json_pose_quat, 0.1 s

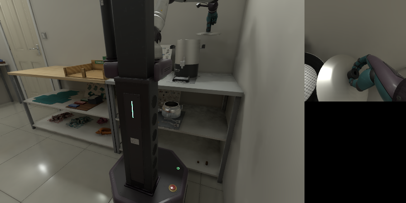R 708 -256 1159, 18 0 -98, 98 0 18, 27, tips 15 26 124, 23 69 125, 6 68 125, -10 42 56, -22 42 51. Base. Camera -665 -300 1044, 86 35 -37, 37 -93 -2
{"arm": {"position": [0.708, -0.256, 1.159], "rotation": [0.062, 0.704, 0.705, 0.062], "gripper": 0.027, "thumb": [0.015, 0.026, 0.124], "index": [0.023, 0.069, 0.125], "middle": [0.006, 0.068, 0.125], "ring": [-0.010, 0.042, 0.056], "little": [-0.022, 0.042, 0.051]}, "base": [0.000, 0.000, 0.000]}

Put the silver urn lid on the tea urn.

{"arm": {"position": [0.702, -0.228, 1.159], "rotation": [0.061, 0.704, 0.705, 0.061], "gripper": 0.013, "thumb": [0.018, 0.053, 0.115], "index": [0.022, 0.055, 0.121], "middle": [0.006, 0.055, 0.120], "ring": [-0.011, 0.042, 0.056]}}
